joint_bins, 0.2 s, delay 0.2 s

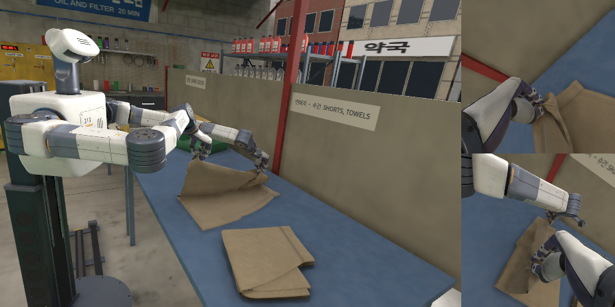R joints 89 11 -81 99 -114 69 -122, 495 146 219, -11 14 -98, 81 59 0, 0, tips 15 32 123, 21 46 124, 5 46 125, -12 47 121, -27 49 109. L joints 79 25 -80 48 -144 69 -119, 789 321 104, 4 20 -98, -85 -51 -14, 0, tips 16 -39 124, 21 -53 125, 4 -53 125, -12 -48 121, -28 -49 109. Torso joints 665. Base. Camera 627 -927 580, 0 95 -30, 100 2 8

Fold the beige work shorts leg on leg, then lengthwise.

128 128 128 128 128 128 128 0 128 128 128 128 128 128 128 128 128 128 128 128 128 128 128 128 128 128 128 128 128 128 0 128 128 128 128 128 128 128 128 128 128 128 128 128 128 128 128 135 118 128
